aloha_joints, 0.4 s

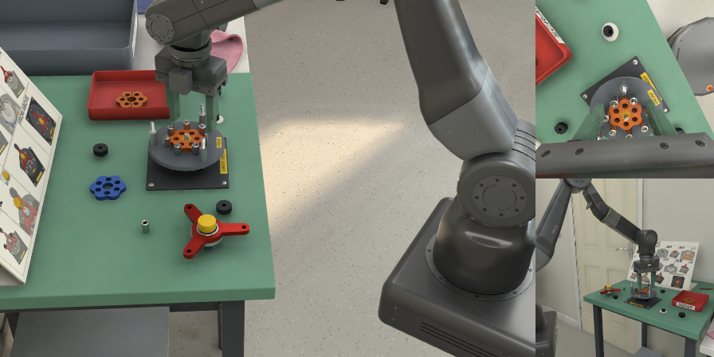R joints -11 39 83 0 58 95, 577 38 922, 0 0 -100, -99 -12 0, 60. Torso joints 432. Base. Camera -81 912 1705, 38 -66 -64, -85 -52 3
[-0.200, 0.683, 1.440, -0.002, 1.017, 1.651, 0.55, 0.432, 0.000, 0.000, 0.000]

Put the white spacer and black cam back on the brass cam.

[-0.142, 0.634, 1.374, -0.002, 1.132, 1.474, 0.35, 0.432, 0.000, 0.000, 0.000]
